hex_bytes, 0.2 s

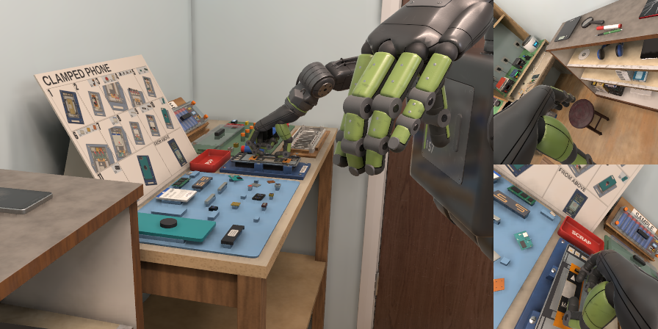R 58 360 1235, -1 100 -2, -93 0 36, 14, tips 17 26 106, 17 68 108, 6 43 74, -10 40 66, -21 39 60. L 128 110 428, 0 100 -1, 81 1 59, 96, tips 15 12 123, 21 -106 124, 4 -106 125, -13 -107 122, -28 -104 102. Base. Camera 388, 0 29 96, 100 -1 0

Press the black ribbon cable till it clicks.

7FE803828800800800D90800800800800800800800800800800800800800800800800800800800800800000800800800800800800800800800800800800800800800800800800
